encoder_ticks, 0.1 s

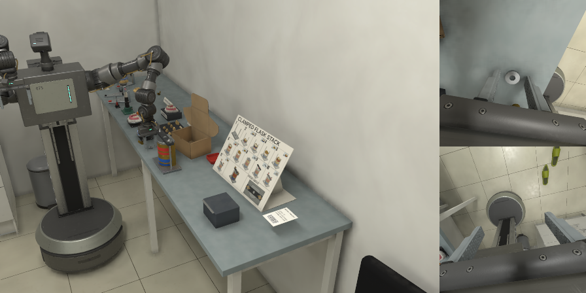R joints 142 31 -89 126 -84 53 -171, 343 -181 350, 0 0 -100, 0 -100 0, 110. L joints -50 131 20 123 -46 3 -31, 408 420 17, 0 0 -100, 1 -100 0, 45. Torso joints 699. Base. Camera 2345 -129 1039, -79 40 -46, 45 89 -1
3669,2395,1036,3478,1093,2647,99,110,1474,3534,2274,3444,1528,2079,1699,45,699,0,0,2048

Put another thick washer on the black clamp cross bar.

3669,2396,1037,3479,1093,2648,100,110,1467,3533,2274,3442,1532,2072,1698,45,699,0,0,2048
